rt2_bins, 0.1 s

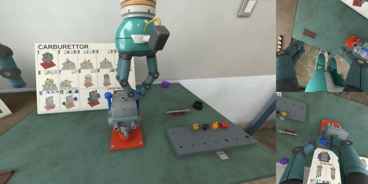R 404 -47 171, 1 -1 -100, -28 96 -1, 5, tips 0 -11 146, 12 11 146, -12 11 146. L 369 238 221, 0 -1 -100, 35 -94 1, 95, tips 0 56 146, 12 -55 147, -12 -56 147. Base. Head -9 29. Camera 198 -14 283, 87 -13 -48, -15 -99 0

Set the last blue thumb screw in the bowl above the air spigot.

0 128 128 128 128 128 128 255 128 119 132 128 135 131 128 134 130 128 128 128 128 128 128 64 128 128 128 128 128 128 128 128 128 128 128 128 128 128
